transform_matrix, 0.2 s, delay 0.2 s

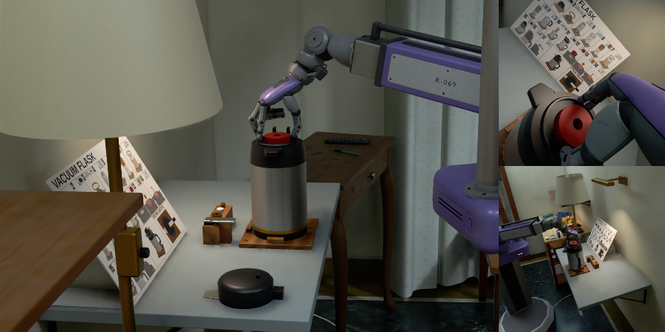R 430 468 255, 1 0 -100, 10 99 0, 67, tips 15 6 122, 24 89 123, 6 88 123, -8 31 78, -18 32 70. Base. Camera -1286 804 694, 95 -15 -28, -17 -99 -4
matrix: -0.995 0.103 0.010 0.430 0.103 0.995 -0.001 0.468 -0.010 0.000 -1.000 0.255; gripper: 0.067; thumb: 0.015 0.006 0.122; index: 0.024 0.089 0.123; middle: 0.006 0.088 0.123; ring: -0.008 0.031 0.078; little: -0.018 0.032 0.070
base: 0.000 0.000 0.000

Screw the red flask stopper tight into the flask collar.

matrix: -1.000 -0.008 0.001 0.431 -0.008 1.000 0.006 0.468 -0.001 0.006 -1.000 0.255; gripper: 0.064; thumb: 0.015 0.010 0.122; index: 0.024 0.088 0.123; middle: 0.006 0.085 0.123; ring: -0.009 0.031 0.078; little: -0.017 0.032 0.070
